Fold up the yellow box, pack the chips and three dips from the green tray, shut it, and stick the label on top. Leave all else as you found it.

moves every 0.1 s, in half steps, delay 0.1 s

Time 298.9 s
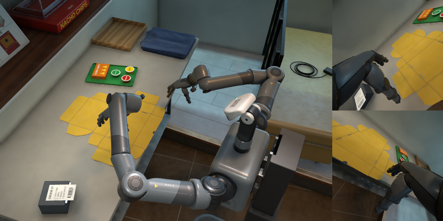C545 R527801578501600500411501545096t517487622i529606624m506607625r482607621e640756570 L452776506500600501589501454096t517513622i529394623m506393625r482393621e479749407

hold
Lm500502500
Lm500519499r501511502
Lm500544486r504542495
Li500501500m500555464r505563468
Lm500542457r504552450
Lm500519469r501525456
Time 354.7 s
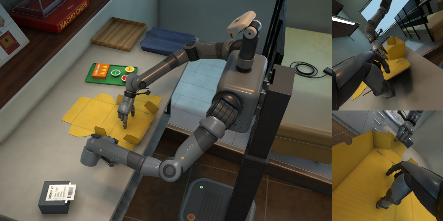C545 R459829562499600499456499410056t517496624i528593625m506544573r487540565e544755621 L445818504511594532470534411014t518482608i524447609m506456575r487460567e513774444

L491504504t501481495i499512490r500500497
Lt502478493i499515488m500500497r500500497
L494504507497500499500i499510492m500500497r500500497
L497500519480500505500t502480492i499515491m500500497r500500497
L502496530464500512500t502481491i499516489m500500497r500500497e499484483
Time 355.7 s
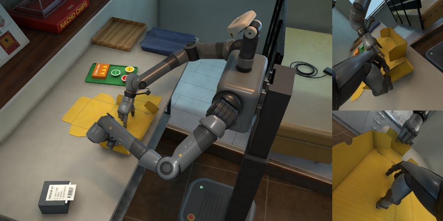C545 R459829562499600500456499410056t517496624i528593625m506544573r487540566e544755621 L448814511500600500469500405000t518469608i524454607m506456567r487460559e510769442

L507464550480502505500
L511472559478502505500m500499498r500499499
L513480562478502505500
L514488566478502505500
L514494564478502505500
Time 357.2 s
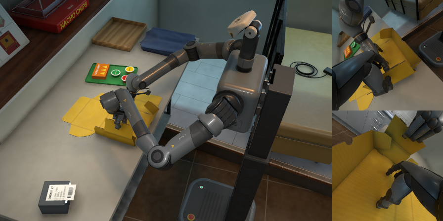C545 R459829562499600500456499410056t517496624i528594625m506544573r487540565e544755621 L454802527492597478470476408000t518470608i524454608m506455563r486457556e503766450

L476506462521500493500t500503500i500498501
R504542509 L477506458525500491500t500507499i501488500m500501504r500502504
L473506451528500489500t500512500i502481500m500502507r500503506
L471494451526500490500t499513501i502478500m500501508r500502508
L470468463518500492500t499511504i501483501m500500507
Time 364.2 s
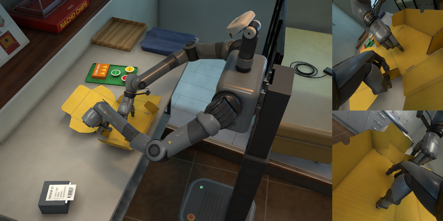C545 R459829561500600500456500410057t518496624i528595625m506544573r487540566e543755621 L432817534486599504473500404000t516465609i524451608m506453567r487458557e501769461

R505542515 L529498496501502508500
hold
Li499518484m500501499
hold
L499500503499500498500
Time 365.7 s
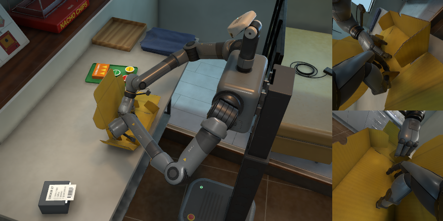C545 R460829561500600500456500410058t518496624i528597624m506544573r487540566e543755621 L448821530465593509478501402000t515464607i524451609m506453562r486457556e520778442

hold
L495524502
hold
hold
L493522503498500495500
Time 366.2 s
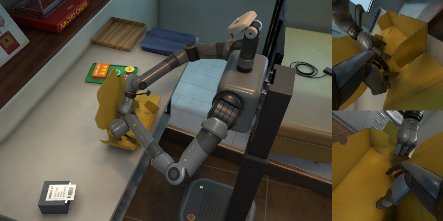C545 R460829561499600500456500410058t517497624i528597624m506544573r487540566e543755621 L449822530464593509478501403000t514464607i524451608m506454562r486457556e520779442

hold
L495524502
L498530501t509477485i499518485m500501502
L502536499
L505538498
L504538498t507478486i499518484m500501502
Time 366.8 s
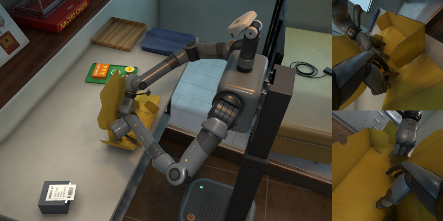C545 R460829561499600501456500410057t517497624i528597624m506544573r487540566e543755621 L450823530464593509478501403000t514465608i524452609m506454561r486457556e521779441

hold
hold
hold
R504524509497496499500
R508506507497492499500i500498501
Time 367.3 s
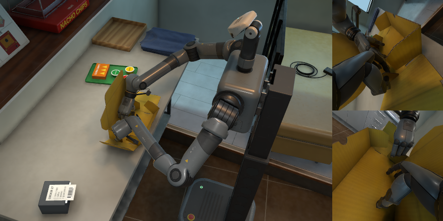C545 R460829561499600501456500410057t517497624i528598624m506544573r487540566e543755621 L451824530463593509478500403000t513466608i524453608m506454561r486457556e522779441

R506488504497492499500t500497500i500499501m500500501r500500501
R504468500498492501500t500496500i500501501m500500502
R508438499498494501500i500502500
R515418504e513458538 L496526495
R518412511497500499500e519454542
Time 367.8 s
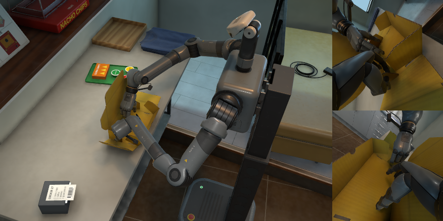C545 R463819562499600500462500408060t516494624i528598625m506544575r487540566e545752625 L451824530463593509478500403000t513466607i524453608m506454560r486457556e522780441

R524422520493500499500e528464542
R534450537485498496500e544486544
R544478555475498494500e561504547
R554504570468498492500e576518547
R560520578464498492500e582526540
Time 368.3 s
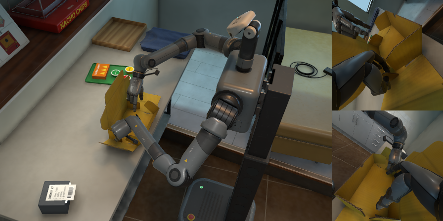C545 R474803571501599487462488408060t516494624i528598625m506544575r487540566e556745638 L450824530464593509478500403000t513466607i524453608m506454560r486457556e522779441

R563526581461498491500
R559524577462498493500
R535518548476500495500 L497526497
R508510518
hold
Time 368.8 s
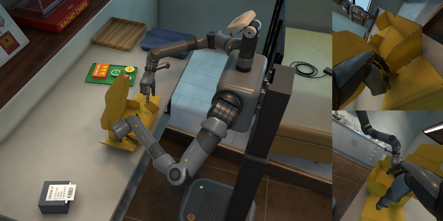C545 R488807586505592460462465414060t516494624i528598625m506544575r487540566e575752645 L451824530464593508478500403000t513466607i524453608m506454560r486457556e522779441

R493506499499500498500
hold
Rt501500500
Rt518510502i501508498m500500505r500500502
Rt547536495i502522491m500511531r500499516
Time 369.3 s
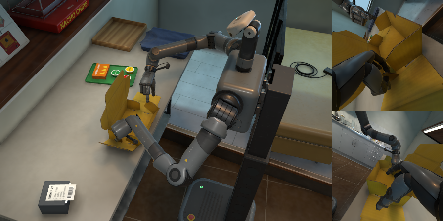C545 R488807586505591460462465415060t517495624i528598625m506544575r487540566e575752645 L450824530464593508478500403000t513466607i524453608m506454560r486457556e522780441

Rt558564478i504532483m500554549r499526547
Rt538582459i504535475m500598527r494576545
Rt499576455m500596494r492597517
Rr493575488
Rt481523486m500520484
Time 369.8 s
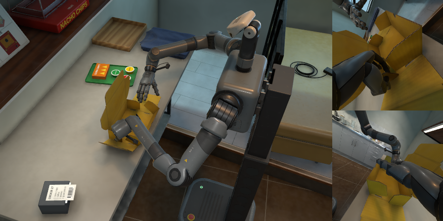C545 R488807586506591460462465415036t575589582i533641599m506642612r481622615e575752645 L450824530463593508478500403000t513466607i524453608m506454560r486457556e522780441

Rt491507496i500502498r499510491
R496510500t494504498m500502498r499507493
R497542499i500501498
R497576499i500499500
R498586501t500500501
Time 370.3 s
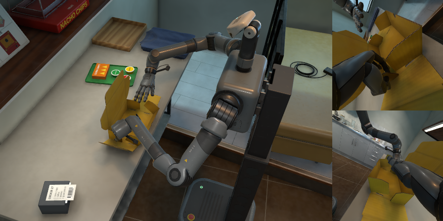C545 R488813586506591460462465415028t559603574i533642597m506653602r478644598e574754644 L450824530463593508478500403000t513466607i524453608m506454560r486457556e522779441

R495576502499502498500i500499500e490528483
R488554503500502496500t499500500i500499500
R481534502499500494500i500503496
R479520503499500492500
R477516504496500491500
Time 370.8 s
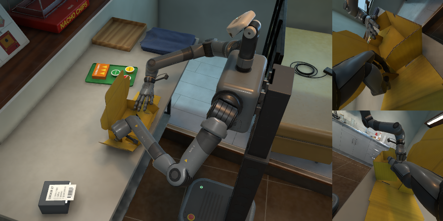C545 R487827586508591459460465415026t558603574i533638602m506653601r478644597e571761639 L450824530463593508478500403000t513466607i524453608m506454560r486457556e522780441

R477516502499500492500t499500500
R478518501499500494500
R480518500499500494500t500500501
R482518499499500494500t502499501
R488520497499500494500t501500501
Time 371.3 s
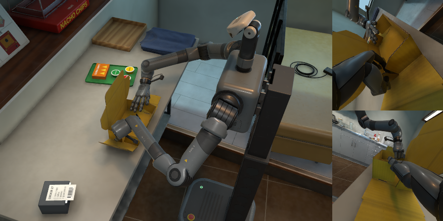C545 R482829587514589456458465416026t558603574i533640600m506653601r478645597e564763634 L450824530463593508478500403000t513466607i524453608m506454560r486457556e522780441

R493522494500500491500t499500500
R496520495500502491500r500499501
Rt499500500 L496526495
R496520502500500491500t498501500r500498502
Rt497502500r500497503
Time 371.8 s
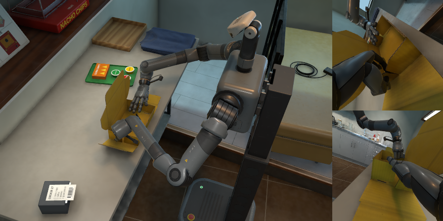C545 R482830585514588455458464417027t559602574i533640600m506653601r478646595e562764632 L451824530463593509478500403000t513466607i524453608m506454560r486457556e522780441

Rt499501500
hold
L492506501499500498500
hold
Rt501499500 L492506501501500497500
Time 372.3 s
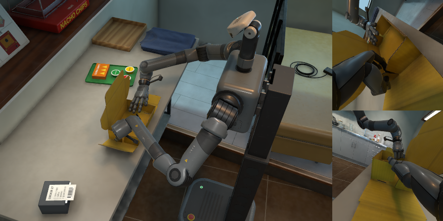C545 R481830585515588455458464416026t558604574i533640600m506653601r478645596e561764632 L450824530463592508478500403000t513466608i524453608m506454561r486457556e522780441

hold
Rt500499500
Rt499500500r500498503 L496504502500500500500
Rt502499500
Rt504499500
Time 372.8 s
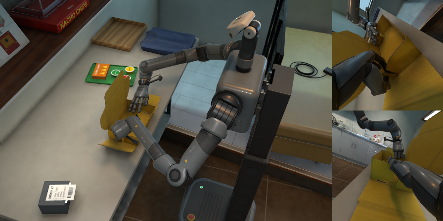C545 R481830585515588455458464416027t557603574i533640600m506653601r478645595e561764632 L450824530463592509478501403000t513466608i524453608m506454561r486457556e522780440

Ri500499500r500497505
Ri500503496 Lt507479488i499516485
Rt499501500 Lt503490495i499508494m500500501
Rr500498503 Lt500501500i500500501
Rt497501500 Li500499500
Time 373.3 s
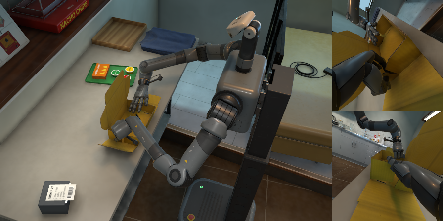C545 R481829585514588455459464416027t560603574i533640601m506653601r478645597e561764632 L450824530462592509478501403000t513466608i524453609m506454561r486457556e522780440

Rr500497504 L495504502t500502500i500498501
Rt497501501i500499500 Lt500502499i500498500
Ri500503496 Lt501503499i500495500m500501502r500501501
Lt503508500i501487500m500503505r500501505
Rr500498502 Li501486500m500501508r500503506
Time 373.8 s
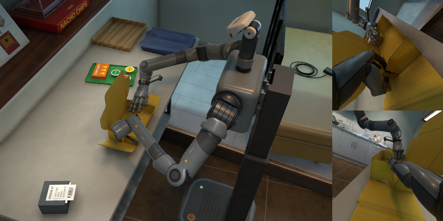C545 R481829585514588455459464416026t558603574i533639601m506653601r478644598e562764632 L450824530463592509478501403002t513470607i524448609m506454562r486458557e522780441

Lt503504500m500501513r500502507
Rr500499501 Lt502499500r500501505
Ri500499500r500498501 Lt501496500m500500509r500500504
L494506501499500498500m500499509
Ri500503496r500497502 L501488497497500493500m500499508
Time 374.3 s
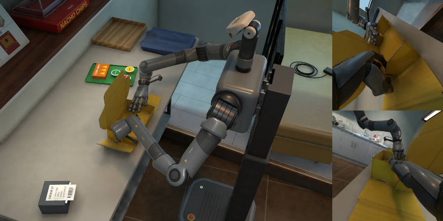C545 R481830585515588455458464416026t557603574i533638602m506653601r478644597e561764632 L450824530463592509478500403011t517473608i526436609m506456575r487460565e522780441

Rt500500499r500496503 L508470494498500490500r500500501
L511448495m500500498
Rr500498502 L509436496m500501495
R502518504501502493500r500500501 L508428494m500501494
Rt499500500 L505428491503500497500
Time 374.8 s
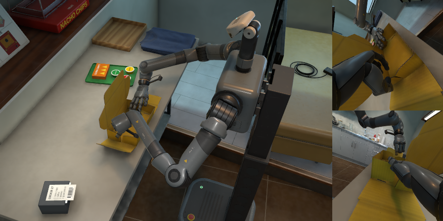C545 R481830585515588455458464416026t556604573i533640601m506653601r478642598e561764632 L453812528466594508478500403009t517471608i526436609m506456578r487460567e521777438

R500518504502500495500t500500501r500500501 L500434476509502487500m500500498
R500518504502500495500r500499502 L492442453519504474500
R499516503502500495500t500500501 L486450434526506466500
Rt502499500r500498503 L481452425531508462500
R501516502502502495500 L481454423532508459500
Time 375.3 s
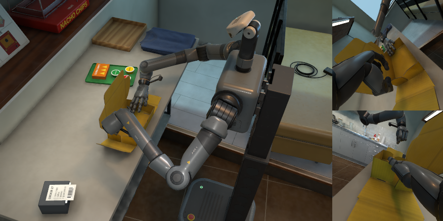C545 R481830586513589456459464416026t556604574i533640600m506653601r478644597e562764632 L454795518485596523476519405009t517471608i526436609m506456575r487460567e520771432

R501516502t503499500r500499502 L481454425534508458500
R501516502502500495500 L488468448524506470500
Rr500499501 L493488479
Rr500500501 L497500497502500495500
Rt502499500
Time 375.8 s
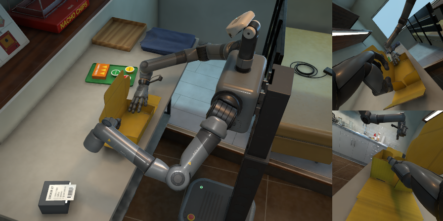C545 R480830586512589456459465416027t559603574i533640600m506653601r478644598e562764633 L452786505509591541479542412009t517472608i526436609m506456575r487460567e519769432

L496504502
Rt501500500r500500501
Lt500503504i500496506
Rr500499500 Lt499514512i501483514
Rt502499500r500498502 Lt500529515i503469515
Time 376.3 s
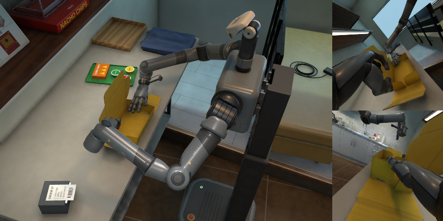C545 R480830586512589456459464416027t560603574i533640600m506653601r478645596e562764633 L452786505510590541480543412012t517473610i526433613m506456575r487460567e519769432

Rt501499500 Lt501534510i503469508
Rt500500501r500499501 Lt501528502i502477500
Rt499500500r500501498
hold
Rt499500500i500499500 Lt500502500
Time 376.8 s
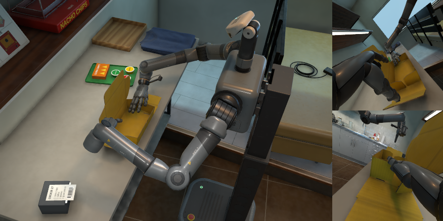C545 R480830586513589456458465416027t558603574i533640600m506653601r478641601e562764633 L452786505510590541480543412070t517512622i529396624m506456575r487460567e519769432

Rt499500500i500503496r500502496
Rr500503495
Rt501500501r500503495
Rr500503494 Lt500498500i500505501
Rr500504493 L493508490t500493502i499511501
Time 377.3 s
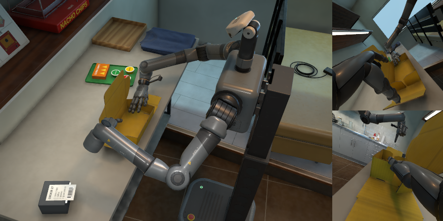C545 R480830586513589456458465416026t557603574i533640600m506653601r478642600e562764633 L452786505510591541480543412071t517513622i529395624m506456575r487460567e519769432

Rt502499500r500503493 L487516475504500498500t500488502i499515501
Ri500499500r500503494 L483522468506502499500t500485501i499512500
Ri500503496r500504493 L483524466506502499500t500487500i499511500
Rr501500500 L484522465504500498500t500490500i499511500
Rr500498503 L485522467505500498500t500489500i499512500
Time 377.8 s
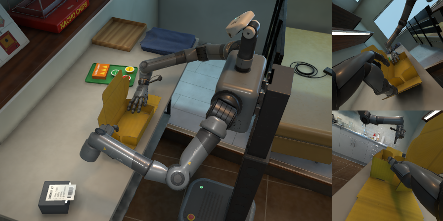C545 R480830586513589456458465416026t557603574i533639601m506653601r478649588e562764632 L448790498511589545479546414043t517495624i527415625m506456575r487460567e519770432

Rt501500500r501497505 L486522469t500488500i499512500
Rr500498504 L483522468504502498500t500490500i500505500
Rt502500500i500499500r500498504 L485522467505502498500t500492500i500505500
L485522467506500499500t500501500
Rt502499500i500503496r500498504 L485522472504500500500t501492499i499515497m500500498r500500499
